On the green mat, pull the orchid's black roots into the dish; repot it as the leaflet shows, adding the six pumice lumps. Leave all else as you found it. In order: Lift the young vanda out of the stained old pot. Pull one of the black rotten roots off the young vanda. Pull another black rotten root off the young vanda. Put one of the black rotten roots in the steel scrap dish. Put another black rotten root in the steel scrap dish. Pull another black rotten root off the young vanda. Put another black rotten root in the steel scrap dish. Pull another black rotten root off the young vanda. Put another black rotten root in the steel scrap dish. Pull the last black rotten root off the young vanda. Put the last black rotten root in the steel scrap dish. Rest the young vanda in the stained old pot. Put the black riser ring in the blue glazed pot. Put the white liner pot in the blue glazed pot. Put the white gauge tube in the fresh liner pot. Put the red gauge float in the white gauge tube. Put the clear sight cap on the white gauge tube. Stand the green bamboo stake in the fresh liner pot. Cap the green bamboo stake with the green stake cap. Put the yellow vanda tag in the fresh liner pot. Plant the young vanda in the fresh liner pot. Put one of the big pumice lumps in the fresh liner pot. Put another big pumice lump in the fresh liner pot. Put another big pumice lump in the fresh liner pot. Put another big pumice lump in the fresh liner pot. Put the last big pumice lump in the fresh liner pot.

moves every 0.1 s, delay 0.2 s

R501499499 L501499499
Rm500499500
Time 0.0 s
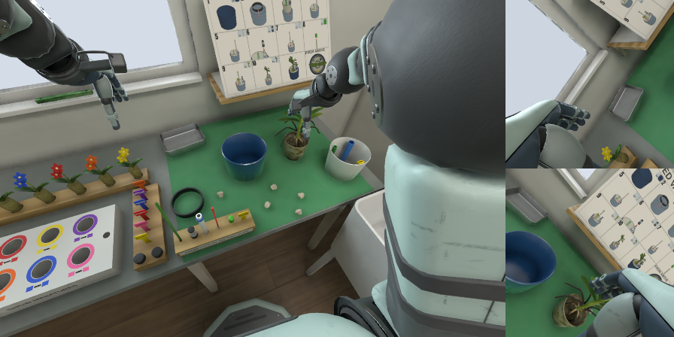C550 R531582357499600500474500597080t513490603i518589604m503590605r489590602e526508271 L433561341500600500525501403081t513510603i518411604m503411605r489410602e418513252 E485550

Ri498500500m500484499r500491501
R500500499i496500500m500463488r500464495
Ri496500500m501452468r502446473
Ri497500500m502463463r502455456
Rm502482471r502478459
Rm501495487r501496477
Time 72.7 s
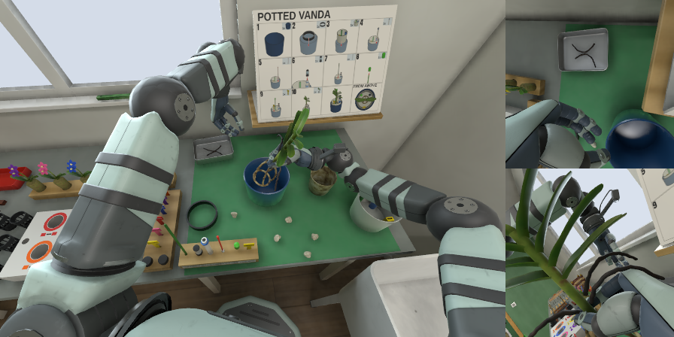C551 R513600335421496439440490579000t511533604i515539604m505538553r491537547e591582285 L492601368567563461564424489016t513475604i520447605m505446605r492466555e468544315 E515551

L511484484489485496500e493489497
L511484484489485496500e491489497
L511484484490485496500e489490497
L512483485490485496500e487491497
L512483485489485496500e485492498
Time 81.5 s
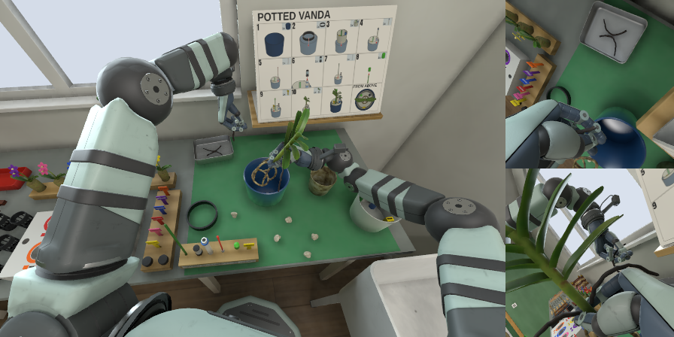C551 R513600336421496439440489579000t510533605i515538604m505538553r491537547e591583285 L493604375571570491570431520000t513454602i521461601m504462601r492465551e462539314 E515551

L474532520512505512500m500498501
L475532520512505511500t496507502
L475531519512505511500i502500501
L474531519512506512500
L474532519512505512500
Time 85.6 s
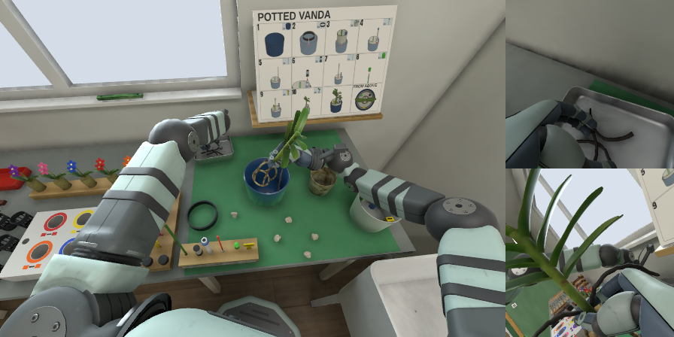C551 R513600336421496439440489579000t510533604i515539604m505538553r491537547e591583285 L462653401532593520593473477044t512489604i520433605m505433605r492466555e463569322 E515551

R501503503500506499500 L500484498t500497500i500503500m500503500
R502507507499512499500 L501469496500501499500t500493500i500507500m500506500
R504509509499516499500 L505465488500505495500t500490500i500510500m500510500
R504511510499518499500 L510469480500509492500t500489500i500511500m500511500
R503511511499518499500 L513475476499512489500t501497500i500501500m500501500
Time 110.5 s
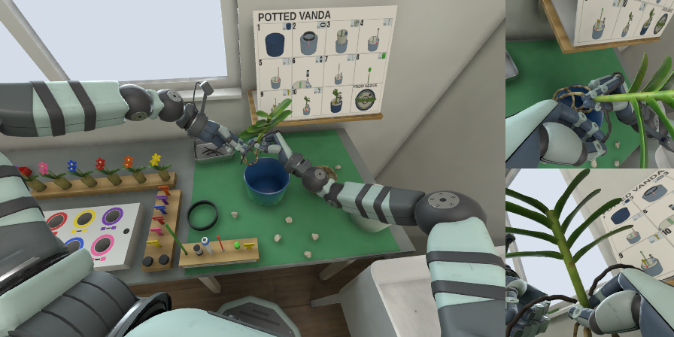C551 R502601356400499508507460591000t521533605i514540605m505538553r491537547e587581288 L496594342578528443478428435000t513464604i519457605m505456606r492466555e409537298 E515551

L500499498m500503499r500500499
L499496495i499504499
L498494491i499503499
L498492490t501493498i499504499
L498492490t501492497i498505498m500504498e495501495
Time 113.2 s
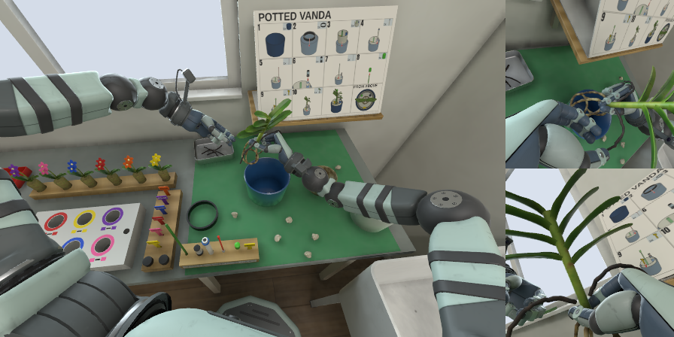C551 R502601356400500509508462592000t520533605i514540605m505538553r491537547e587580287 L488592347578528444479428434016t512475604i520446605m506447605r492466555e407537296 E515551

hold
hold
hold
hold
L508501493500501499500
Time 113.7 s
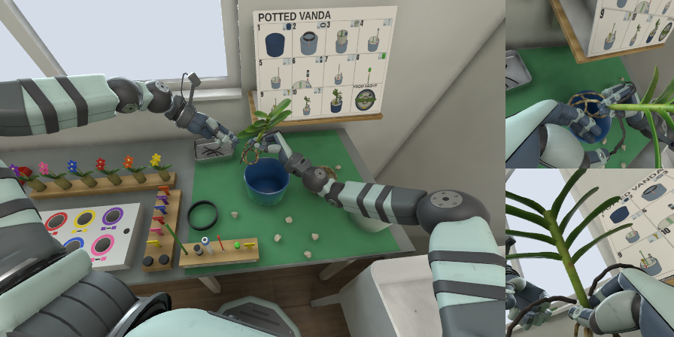C551 R502601356400500509508461592000t520533605i514540605m505538553r491537547e587580288 L489592348578529444479428434016t513475604i520446605m506447605r492466555e407537297 E515551

L515503487
L517504487
L515504488
L509502492
hold
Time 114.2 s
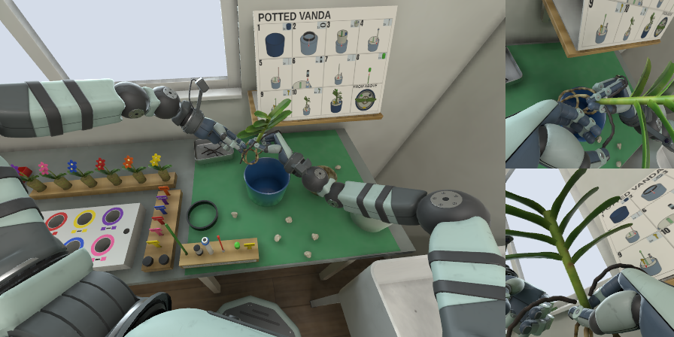C551 R502601356400500509508461592000t520533605i514540605m505538553r491537547e587580288 L495594343578528444478428434016t512475604i520446605m506447605r492466555e408537298 E515551

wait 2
Lt500498500i500503500m500503500
Lt500496500i500504500m500504500
Li500504500m500504500
Lt500497500i500505500m500505500
Lt500497500i500504500m500505500
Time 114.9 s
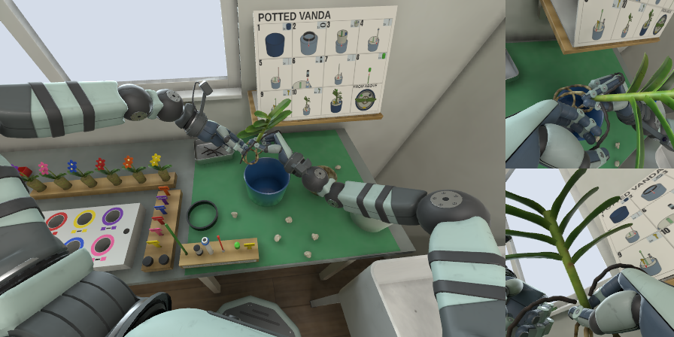C551 R502601356400500509508461592000t520533605i514540605m505538553r491537547e587580288 L496594342578528444478428434011t513472604i520449605m506449605r492466555e408537298 E515551

Lt500497500i500505500m500505500
Lt500497500i500505500m499500500
Lt500497501i500505500m500499500
Lt500497501i500504500
Lt500496500
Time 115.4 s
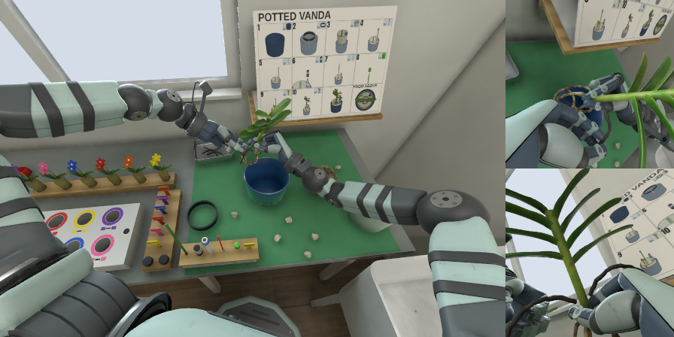C551 R502601356400500509508462592000t520533605i514540605m505538553r491537547e587580288 L496594342578528444478428434002t513468604i520455606m505454605r492466555e408537298 E515551

Lt500494498i499505499m500504499
Lt503476488i496513494m499514493r500500499
Lt506461473i493522488m498522487r500500497
Lt508461471i493523487m497520487
Lt506469479i496518490m497515491
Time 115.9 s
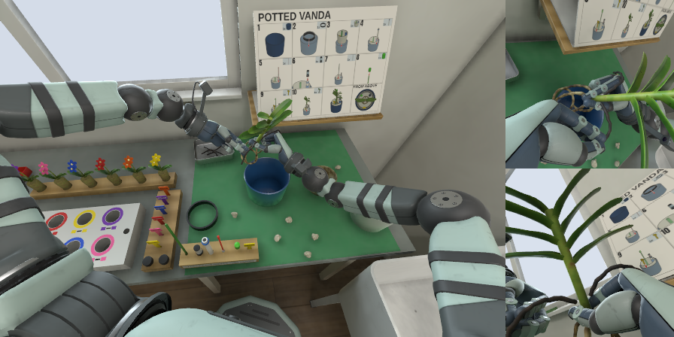C551 R502601356400500509508461592000t520533605i514540605m505538553r491537547e587580288 L496594342578528444478428434000t512462603i518459605m507457604r492466555e408537298 E515551

L500498496t504479486i497511494m498510494r500500498
L499496493t502486492i499506497m499507497r500500498
L498493490t501494496i500502499m498503499r500500498
L498492490t499502500i501498501m497499502r500500498
L498493490t499504500i500496501m500498501r500499498
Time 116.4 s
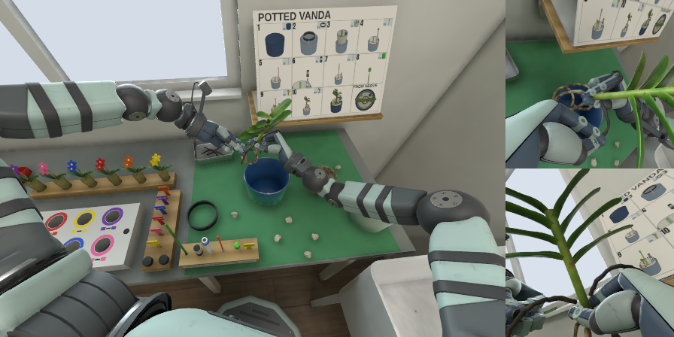C551 R502601356400500509508462592000t520533605i514540605m505538553r491537547e587580288 L495593341578528444478428434000t513458602i521462604m505458604r492466551e407537296 E515551

L497493490
L497493490i500499500
L498493490r500499501
L499494491i502498501r500500501
Lt500501500
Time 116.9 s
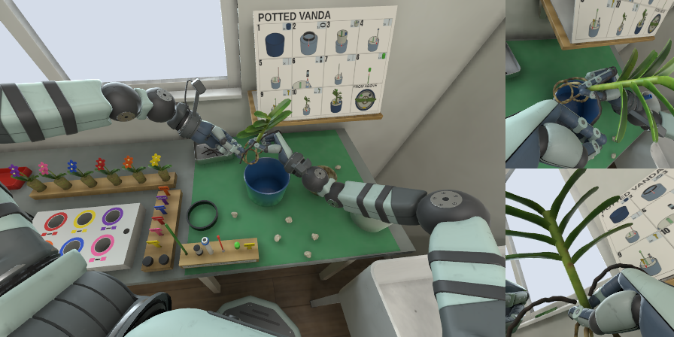C551 R502601356400500509508461592000t520533605i514540605m505538553r491537547e587580288 L493590336578528444478428434000t511462601i520461604m504456605r492465549e403536292 E515551

Lr500500501
Lr500500501
Li500499500
hold
Lm500501500
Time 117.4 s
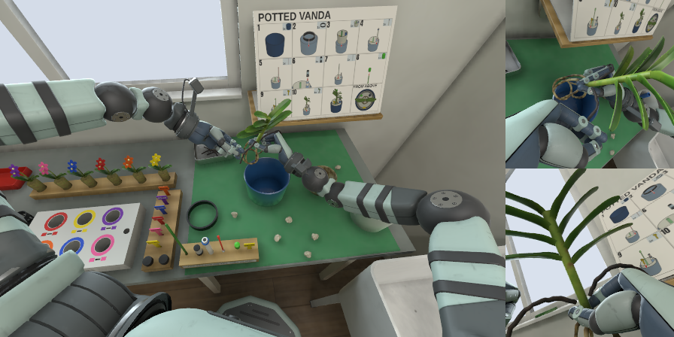C551 R502601356400500509508462592000t520533605i514540605m505538553r491537547e587581288 L493589335578528444478428434000t512462601i522459605m504456605r492465550e403536291 E515551

hold
hold
R501499499499500500500 Lt500501501i501497501m500499500
L499498500t500506501i501493502m500495500r500501502
L490495506t500512502i501487502m500491501r500501504
L481493514t500513501i502486502m500490500r500501504
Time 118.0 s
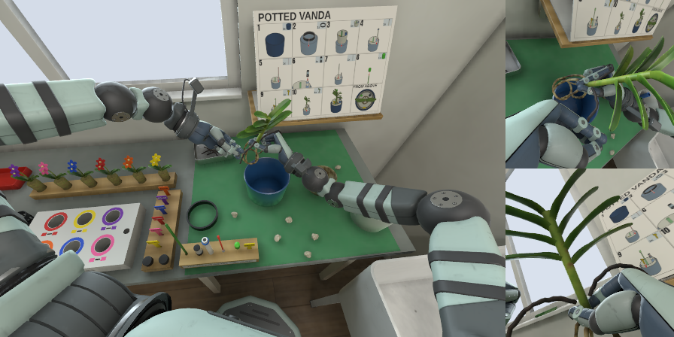C551 R502601356400500509508462592000t520533605i514540605m505538553r491537547e587580288 L493589335578528444478428434000t511463602i521460605m504456605r492465551e403536291 E515551

L481499525t500509501i501486501r500500503
L487507531500499500500i500490500m501497500
L501512522t501501501
R501500499 L512512507i499500498
L511507499
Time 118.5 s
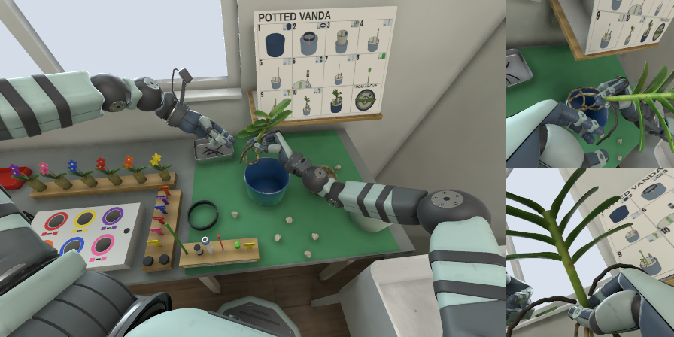C551 R502601357400501509508462592000t520533605i514540605m505538553r491537547e587580288 L485590347578528444479428434018t511476603i522445607m505446605r492466555e406537295 E515551

Lt501499501i499502499
hold
hold
hold
hold
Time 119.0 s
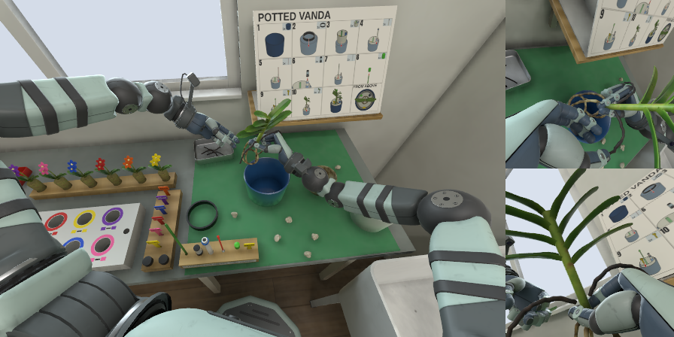C551 R502601356400500509508462592000t520533605i514540605m505538553r491537547e587580288 L488592348578528444479428434017t513475605i520446606m505446606r492466555e407538297 E515551

L509501493500501500500
L515503488
L517504487
L515504488
L509502492
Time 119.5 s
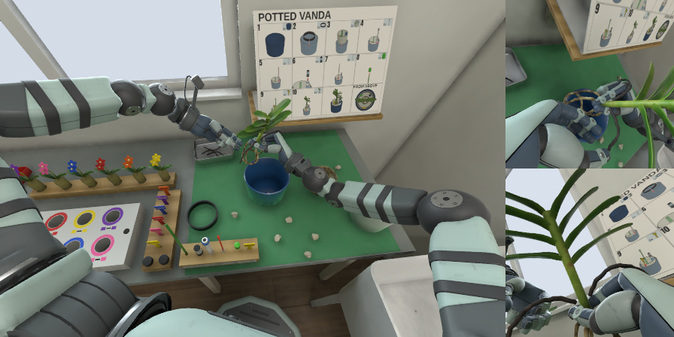C551 R502601356400500509508462592000t520533605i514540605m505538553r491537547e587580288 L493593345578528443478428434016t513475605i520446606m505446606r492466555e408538298 E515551

hold
hold
L500499499
Lt500498500i500503500m500503500
Lt500495500i500506500m500506500
Lt500495500i500506500
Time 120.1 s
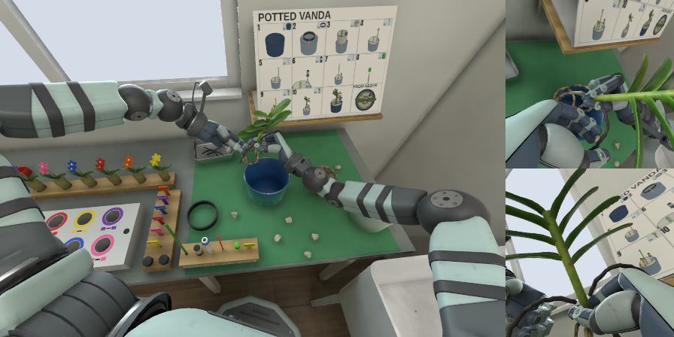C551 R502601356400500509508462592000t520533605i514540605m505538553r491537547e587580288 L496594343578528444478428434016t513475605i520446606m505446606r492466555e408537298 E515551

Lt500494500i500507500m500506500
Lt500495500i499507500m500506500
Lt500495500i499503500m500506500
Lt500495500i499501499m500502499
Lt500493497i499507497m500504497
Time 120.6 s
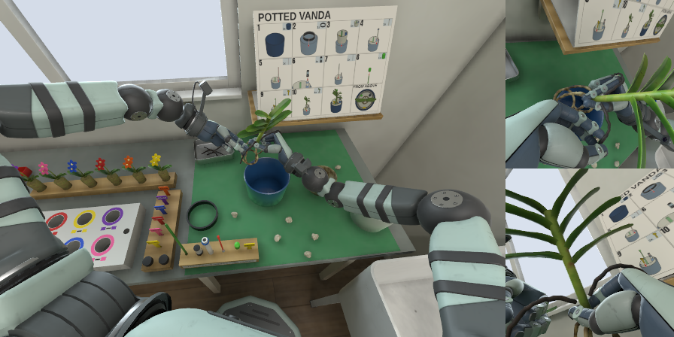C551 R502601356400500509508462592000t520533605i514540605m505538553r491537547e587580288 L495594343578528444478428434002t513468605i520454607m505454606r492466555e408538298 E515551

Lr500500499
Lt501495497i500503498
Lt501498499i500499500m500501500r500500497
L500499498t501496499i500501500m500501500
L499496495
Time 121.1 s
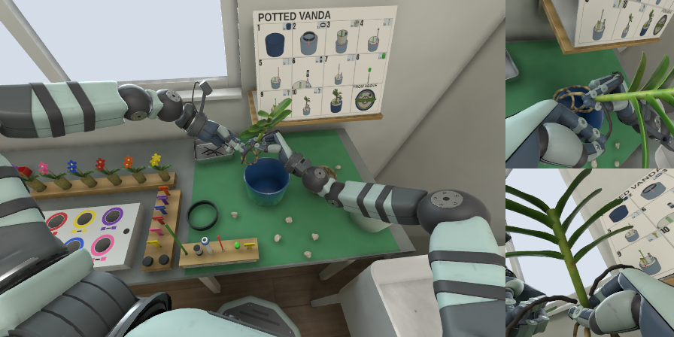C551 R502601356400500509508462592000t520533605i514540605m505538553r491537547e587580288 L495594343578528444478428434000t512465604i519460605m505457604r492466554e408537298 E515551

L498494491t501496499i500501500r500499498
L498493490
L497492490
L497493490
L497493490
